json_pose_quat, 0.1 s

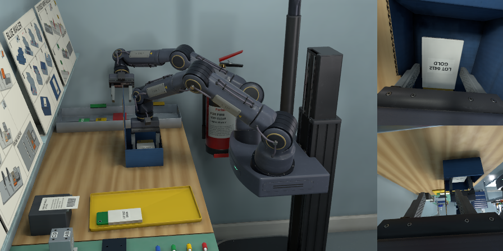R 608 -334 950, 3 77 -63, -100 3 -2, 62. L 518 -106 817, 0 1 -100, 100 0 0, 84. Base. Camera 585 1734 1641, -12 -92 -37, -99 13 0
{"right": {"position": [0.608, -0.334, 0.950], "rotation": [0.312, -0.632, 0.646, 0.293], "gripper": 0.062}, "left": {"position": [0.518, -0.106, 0.817], "rotation": [0.003, -0.709, -0.706, -0.002], "gripper": 0.084}, "base": [0.000, 0.000, 0.000]}

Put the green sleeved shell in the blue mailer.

{"left": {"position": [0.519, -0.106, 0.845], "rotation": [0.002, -0.709, -0.705, -0.003]}}
